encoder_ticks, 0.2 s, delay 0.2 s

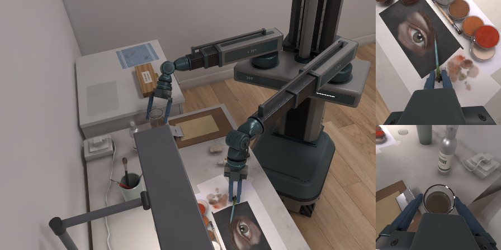R joints 42 49 49 35 -62 -57, 583 -492 66, 69 6 -72, 9 -100 0, 80. L joints -17 118 179 -12 -72 33, 804 -7 16, 35 9 -93, 25 -97 0, 16. Torso joints 499. Camera 1503 309 1097, -61 -42 -67, -49 87 -10
2530,49,49,2450,1346,1404,80,1860,118,179,1916,1232,2422,16,499

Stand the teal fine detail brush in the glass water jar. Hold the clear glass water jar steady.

2531,49,49,2452,1342,1400,40,1861,118,179,1917,1230,2421,8,498
